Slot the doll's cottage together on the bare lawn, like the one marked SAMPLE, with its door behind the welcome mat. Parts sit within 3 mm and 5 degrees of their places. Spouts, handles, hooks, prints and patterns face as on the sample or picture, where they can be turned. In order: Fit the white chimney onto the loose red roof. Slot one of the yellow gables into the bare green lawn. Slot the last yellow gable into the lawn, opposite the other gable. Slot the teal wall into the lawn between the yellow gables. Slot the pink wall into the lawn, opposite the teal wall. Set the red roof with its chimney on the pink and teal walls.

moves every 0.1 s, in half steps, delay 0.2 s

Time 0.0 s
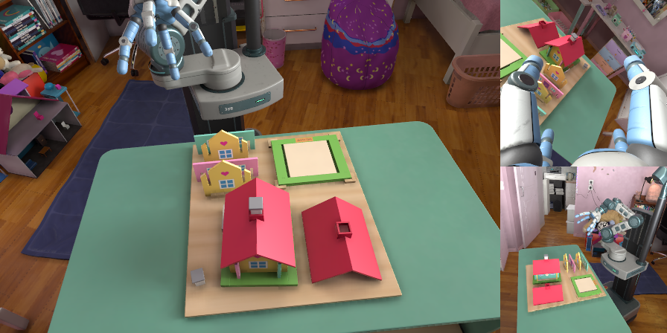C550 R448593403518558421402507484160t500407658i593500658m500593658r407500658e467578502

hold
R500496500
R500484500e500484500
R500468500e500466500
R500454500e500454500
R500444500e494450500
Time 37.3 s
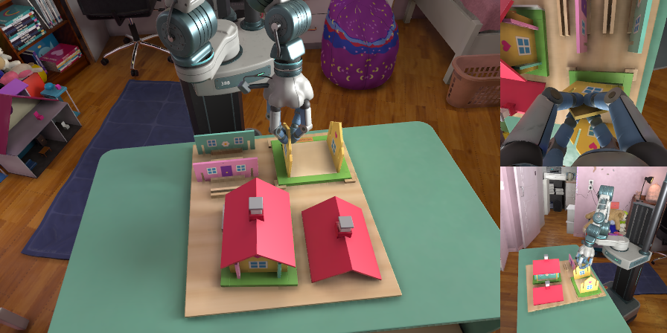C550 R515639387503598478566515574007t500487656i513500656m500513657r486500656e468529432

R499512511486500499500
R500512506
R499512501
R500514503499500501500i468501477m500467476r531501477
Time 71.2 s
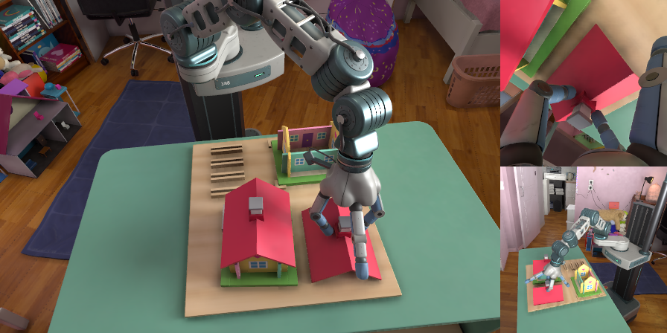C550 R540651330501596472600500502038t500472658i624500638m500529657r376500638e498560398

Rt500506497m500492496r501500501
Rt500518491i497500503m500477487r505500504
Rt500526484i494500506m500465476r507500506
Ri493500506r507500506
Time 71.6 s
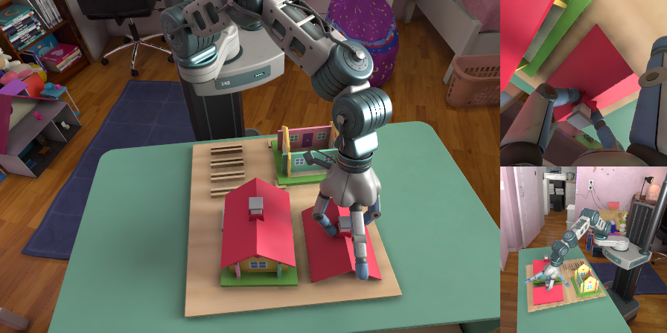C550 R540651330501596472600500502026t500478658i624500638m500522658r376500638e498560398

Rt500525486i492500506m500464476r507500505
Rt500525485i493500506m500462473r507500505
Rt500526484i493500505m500461472r507500505
Ri493500505r507500505
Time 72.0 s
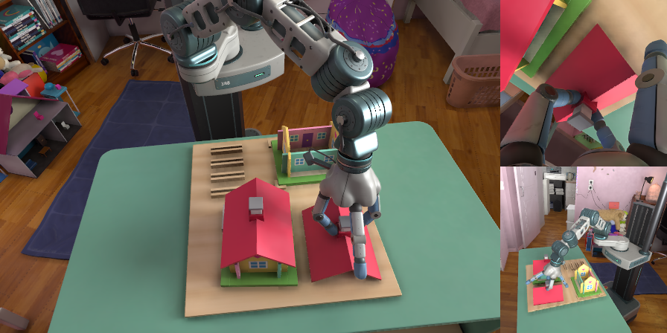C550 R540651330501596472600500502022t500480656i617500644m500522657r383500644e498560398

R500496500r507500505
R500476500500498500500i495500503r507500504
R500452500500496500500r507500504
R500432500500486500500
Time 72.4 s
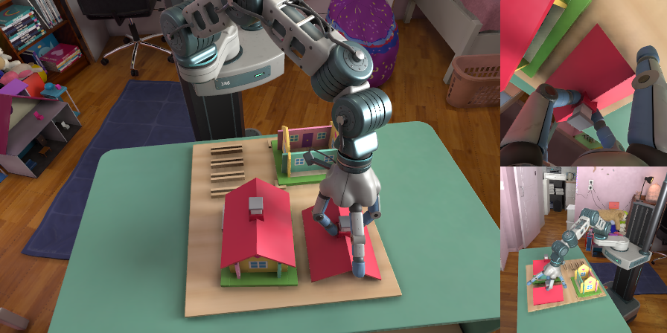C550 R540651330501596472600500502022t500480656i609500650m500521657r392500650e497560398

R500424500501474501500i496500502r505500503
R499422501501466501500
R498422504503462500500t500526485i496500502
R495428513501462499500i496500502r501500500
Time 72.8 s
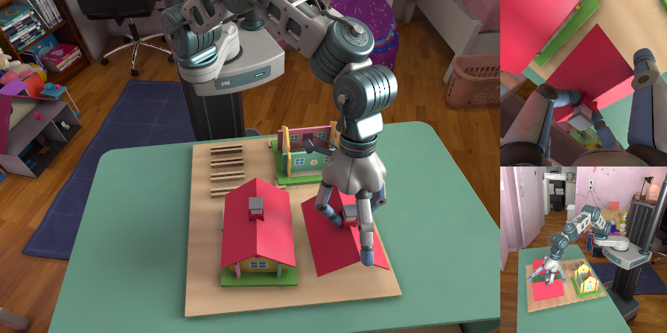C550 R540639330503596473599500512022t500480656i605500652m500521657r398500654e495554400

R495436524501462499500
R494446538501462501500i496500502
R494458546501462501500i496500502r502500501
R492470553503462500500
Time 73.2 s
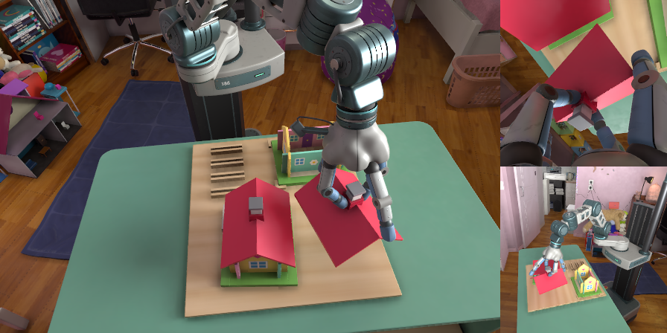C550 R540624333511596476592499539022t500480656i603500653m500521657r401500655e488547404

R490480558503462500500
R491486559503462500500
R491490559503462500500
R490492558503462500500
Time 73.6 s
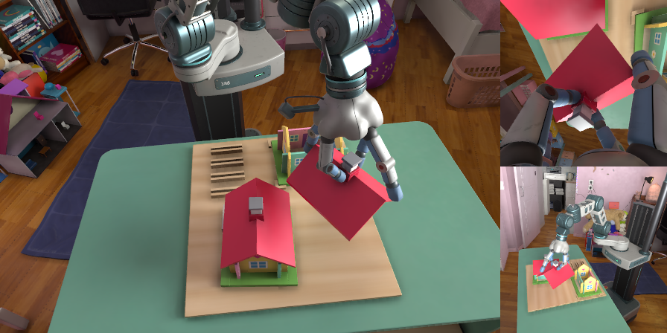C550 R538617344516597480577500563022t500480656i603500653m500521657r402500656e480541410

R490492558501462501500e469488525
R493492561501462501500e469492525
R491492562503462500500
R490492563503462500500
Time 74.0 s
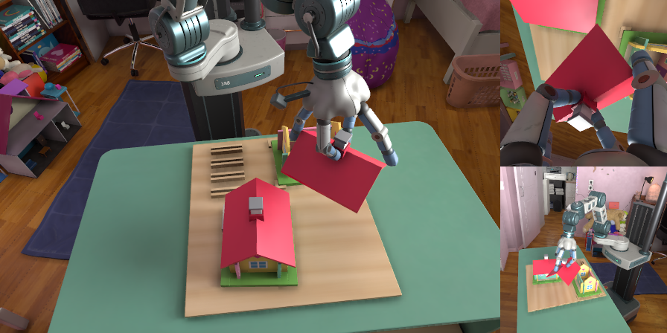C550 R536615356521597486557500583022t500480656i603500653m500521657r403500656e474538416

R490490563501462501500
R490490566501462501500
R490492566501462501500t500525486i495500502
R491498565501464501500
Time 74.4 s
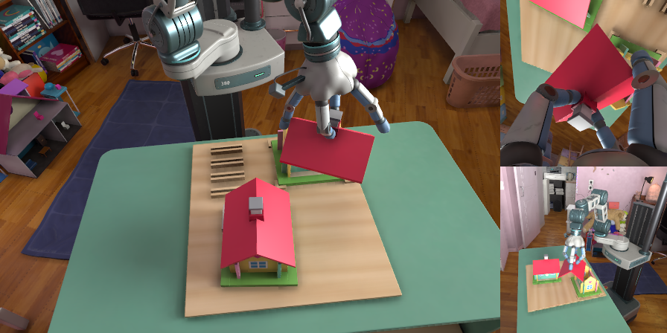C550 R535613370523597493531500595022t500480656i603500653m500521657r403500656e468535422

R491504562501468501500
R492516556503472500500
R494530546503476500500
R496540531501484501500
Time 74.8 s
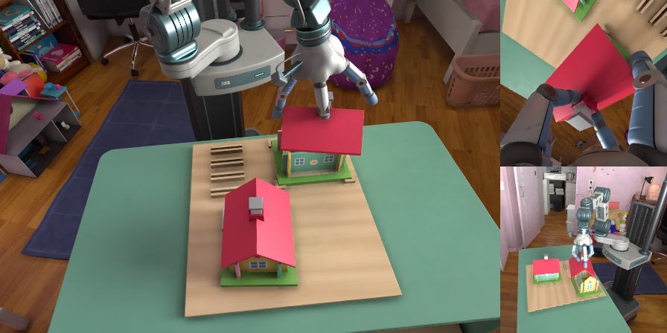C550 R533613384523597499505500600022t500480656i601500654m500521657r403500656e463533427

R498546521501490501500
R498542513
R498534504
R499518501
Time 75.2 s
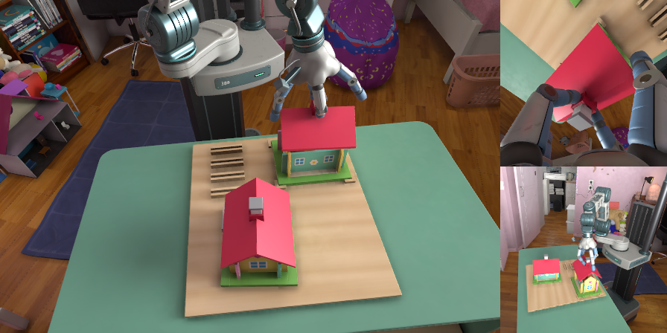C550 R532621391522597503492499600022t500480656i601500654m500521657r403500656e463533429

hold
hold
hold
R500506500499500499500t500524486m500462472
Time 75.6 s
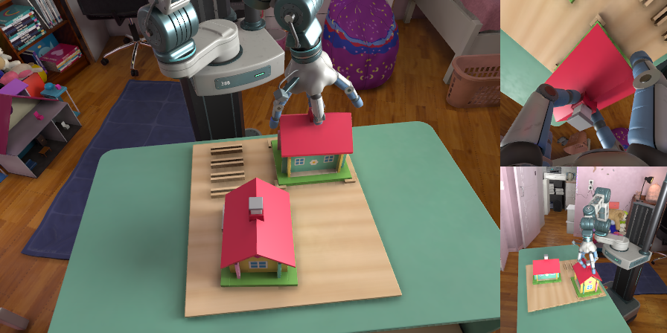C550 R531626392522597503492498600022t500480656i601500654m500521657r403500656e464533428

R500514500
R499516499499500499500
R499512499
R500510500
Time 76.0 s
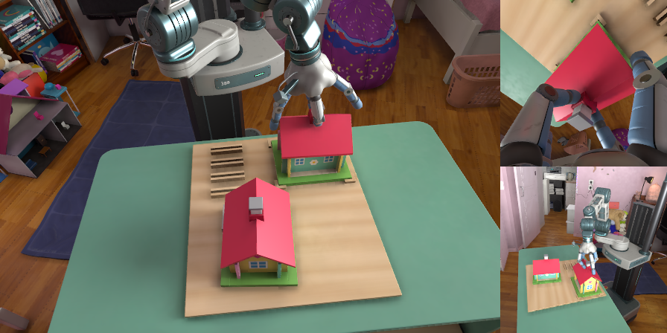C550 R531628392523597503492499600022t500480656i601500654m500521657r403500656e464533428

R501506501t500525486m500461471
R504504502
R506504500
R503508500500500500500
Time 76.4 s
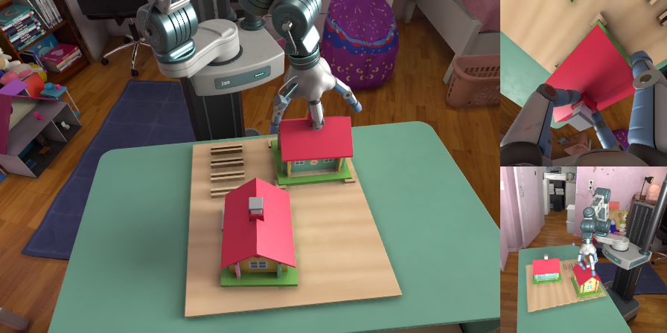C550 R531630392523597502492499600022t500480656i601500654m500521657r403500656e464534428

R500508500500500497500
R496508501500500494500
R496508501500500494500
R494510500502500496500
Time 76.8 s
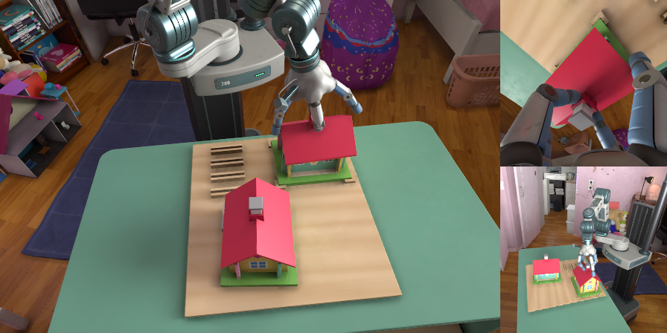C550 R532631392525597503492499600022t500480656i600500654m500521657r403500656e464534427

R496514498
R497514500501500499500
hold
hold
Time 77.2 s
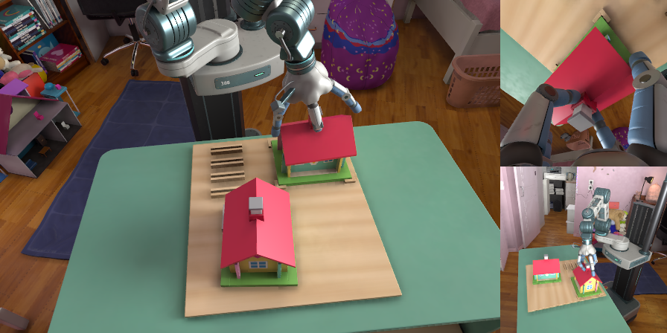C550 R532632392528596503492500600022t500480656i600500654m500521656r403500656e463534427

R497502500
R497492500
R497484500
R500478500
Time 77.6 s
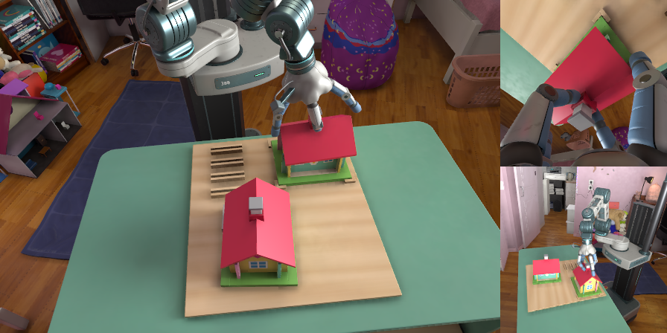C550 R531631392528596503492499600022t500480656i600500654m500521656r403500656e463534427

R500484500
hold
hold
hold
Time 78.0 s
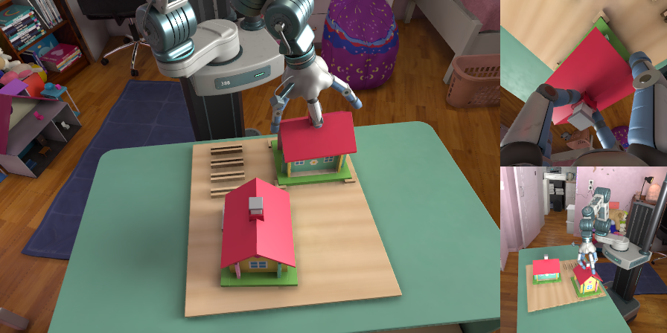C550 R531628392528596503492499600022t500480657i600500654m500521656r403500656e462533428

R501498501497500508500
R501496501496500517500
R504496502496500520500
R503498500498500515500
R500498500498500510500
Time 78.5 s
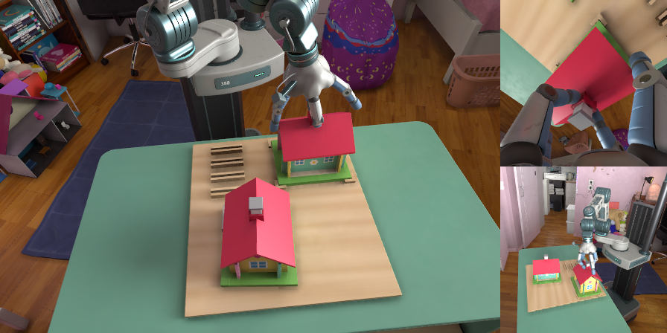C550 R531628392523597502492500600022t500480657i600500654m500521656r403500656e464533428

hold
hold
hold
R501504501
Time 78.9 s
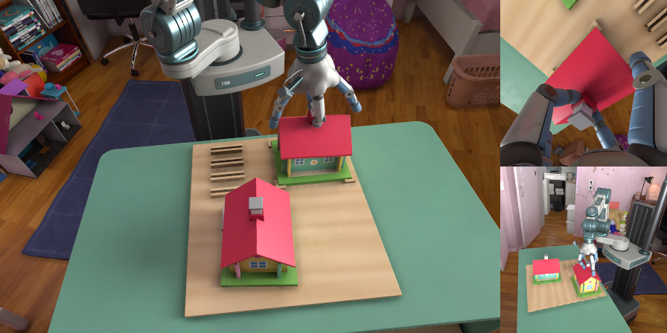C550 R531628392515599501492501600022t500480657i600500654m500521656r403500656e467533428

R501510501
R501510501
R503508500
R504504502
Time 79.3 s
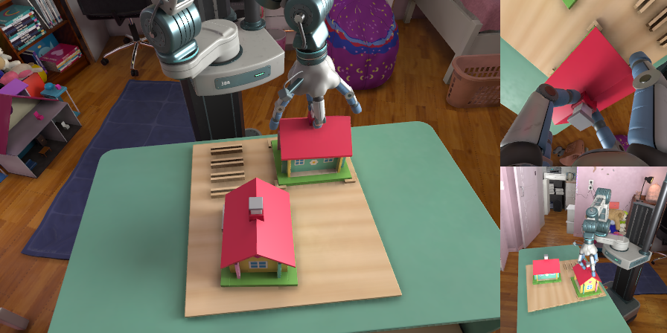C550 R531629392515599500492501600022t500480657i600500654m500521656r403500656e467534428

R506504500
R503506500500500497500
R499508499
R494508500500500494500
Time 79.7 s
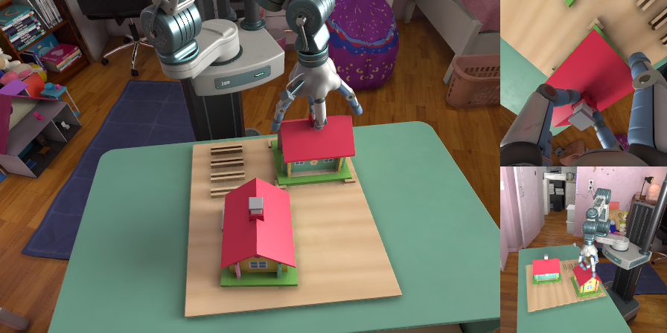C550 R532630392515599501492501600022t500480657i599500655m500521656r403500656e468534427

R494508500500500494500
R494510500500500494500
R494514500
R494514500
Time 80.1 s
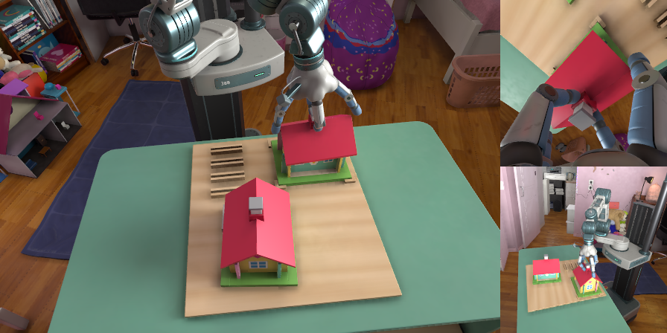C550 R532631392520598501492501600022t500480657i599500655m500521656r403500656e467534427

hold
R497514500t500526485m500461470
hold
R497512500
R497502500t500527484m500459469
R497492500
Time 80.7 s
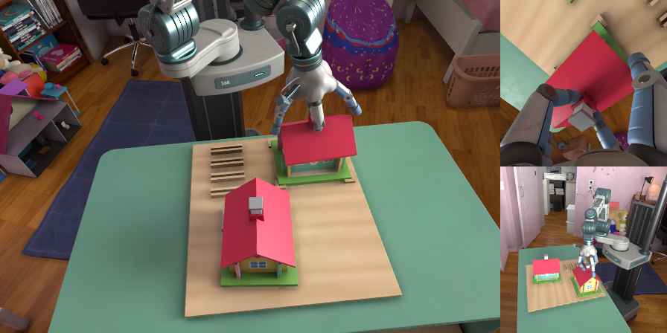C550 R532632392521598500492501600022t500480656i599500655m500521656r403500656e466534428

R497484500
R497478500
R500484500
hold
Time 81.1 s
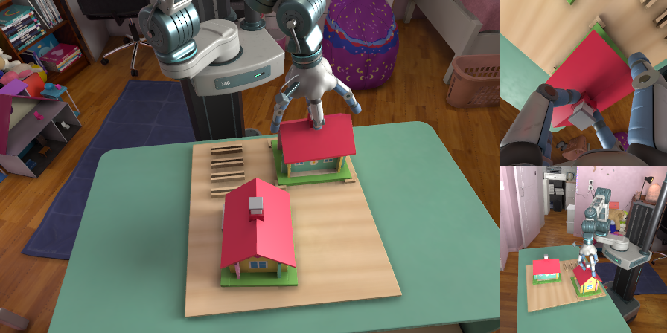C550 R531630392520598501492501600022t500480657i599500655m500521656r403500656e465534428

hold
hold
R500498500498500507500
R500496500498502515500
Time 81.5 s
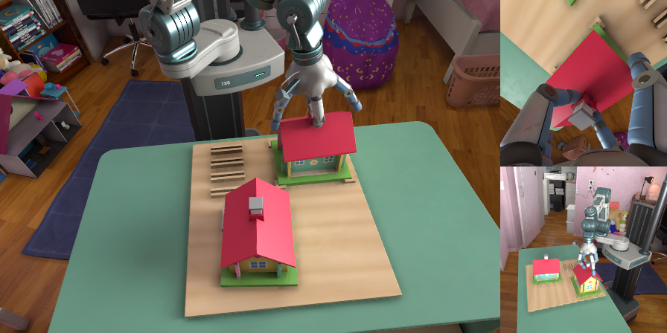C550 R531628392520598501492501600022t500480657i599500655m500521656r403500656e465533428

R503496500498502515500
R501498501498500513500
R499500501498500507500
R500500500498500504500
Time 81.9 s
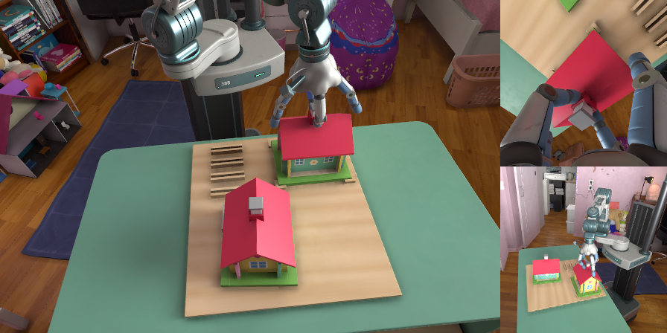C550 R531628392511599499493501600022t500480657i599500655m500521656r403500656e468533428

hold
hold
R500504500
R500508500
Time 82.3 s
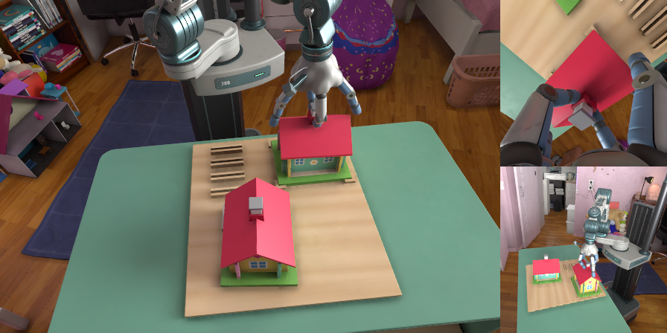C550 R531628392509600499492502600022t500480657i599500655m500521656r403500656e470533428

R501510501
R503506500
R506504500
R506504500
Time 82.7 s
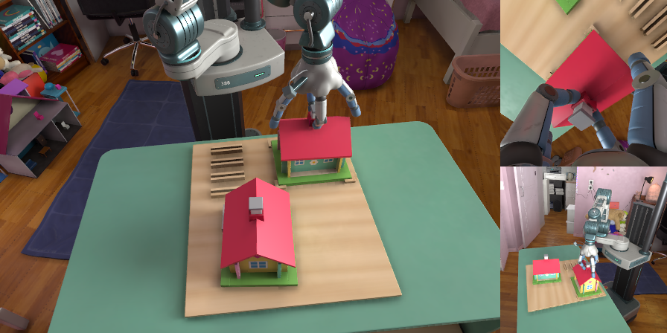C550 R531630392508600499492502600022t500480657i599500655m500521656r403500656e470534428

R503506500
R500506500500500497500
R497508500500500494500
R497508500502500493500
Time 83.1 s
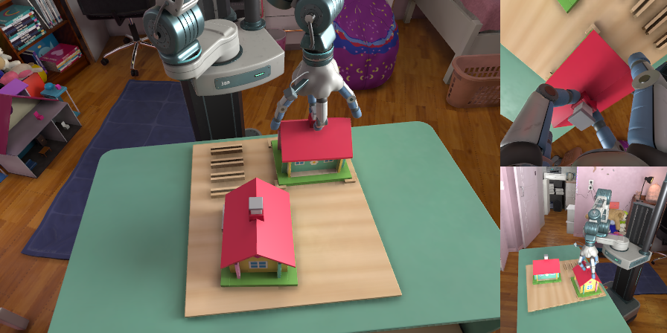C550 R532631392509600499492502600022t500480657i599500655m500521656r403500656e471534427

R496510501500500494500e487510501
R496510498e491510502
R496506501500500497500e497504500
hold
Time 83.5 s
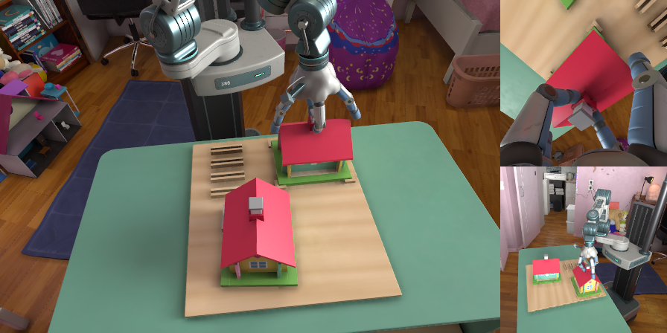C550 R531633392513599499492502600022t500480657i599500655m500521656r403500656e469535427

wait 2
Rt500515493i499500501m500477487
Rt500501500i499500500m500501500
Rt500498500i499500500m500502500
Rt500496500i499500500m500504500
Rt500489500i507500496m500509500r492500496
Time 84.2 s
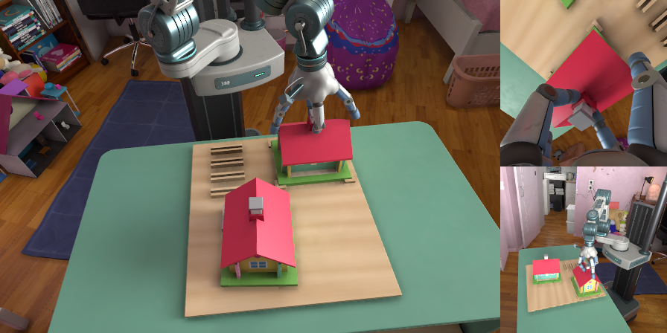C550 R531633392514599499493502600023t500479657i599500655m500522656r403500656e469535427

R500502500t500487500i512500494m500512501r485500491
Rt500491500i519500489m500507501r481500488
Rt500497500i514500491r483500488
R500488500i513500490r488500491
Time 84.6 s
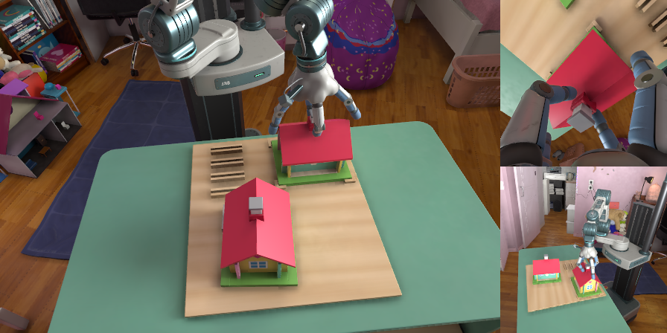C550 R531634392514599499493502600041t500469657i604500652m500530657r397500653e469535427

R500468500i508500493r491500493
R500448500i506500495
R500434500
R497428503r499500499
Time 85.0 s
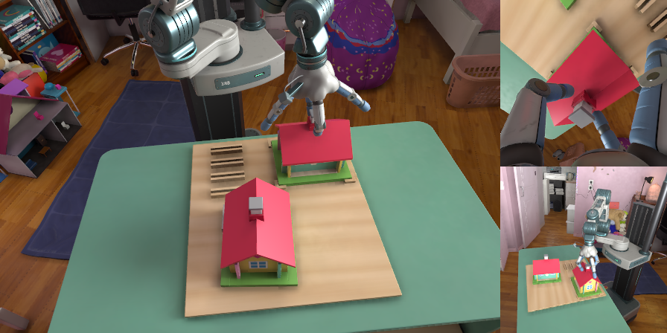C550 R531631392514599499493502600048t500466657i621500641m500533657r380500641e468534428

R491428505r499500499
R474440516
R449460530
R434478541
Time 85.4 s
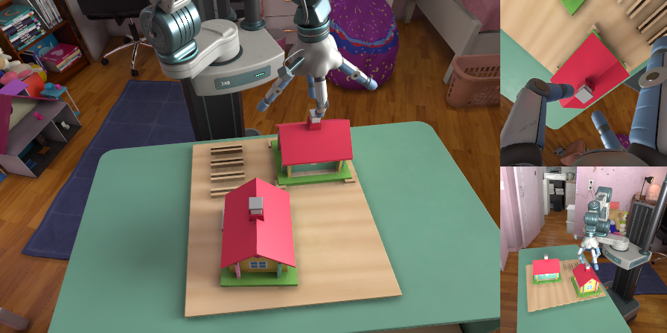C550 R530616393514599499493502600047t500466657i624500638m500533657r376500638e463532431

R431490541
R445498534
R458502525
R474502516
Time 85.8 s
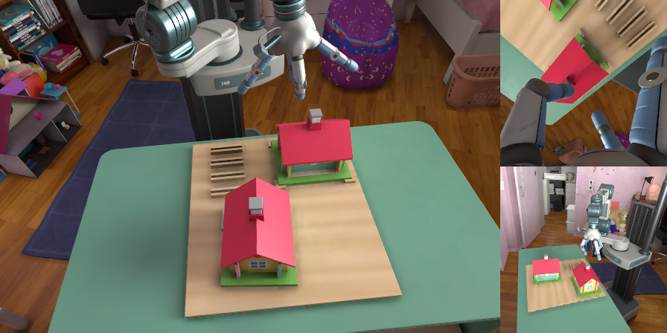C550 R518610400514599499493502600047t500466657i624500638m500533657r376500638e451529440

hold
R499500501
hold
hold
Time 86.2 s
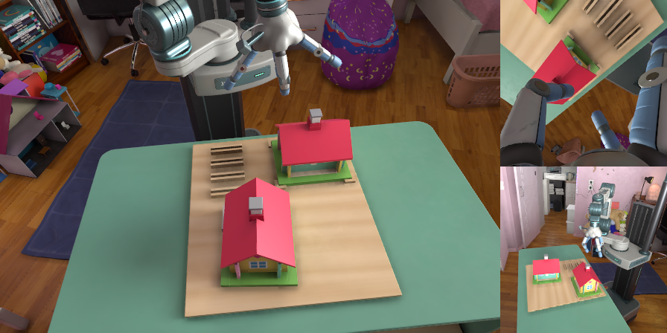C550 R512610404514599499493502600047t500466657i624500638m500533657r376500638e445528444

hold
hold
hold
hold
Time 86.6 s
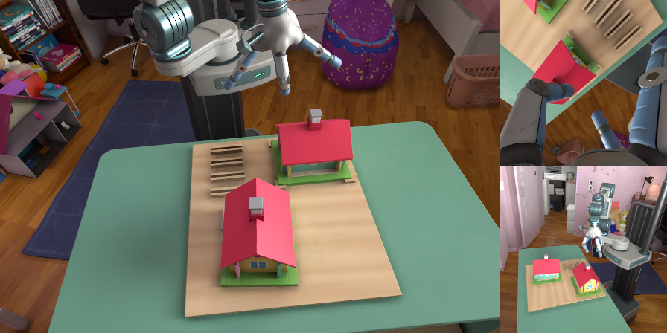C550 R512610404514599499493502600047t500466657i624500638m500533657r376500638e445528444

hold
hold
hold
hold
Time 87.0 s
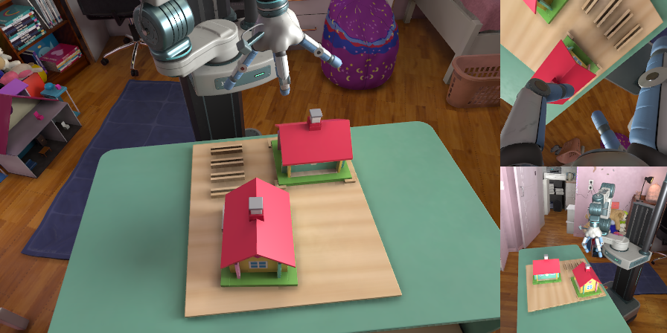C550 R512610404514599499493502600047t500466657i624500638m500533657r376500638e445528444

done
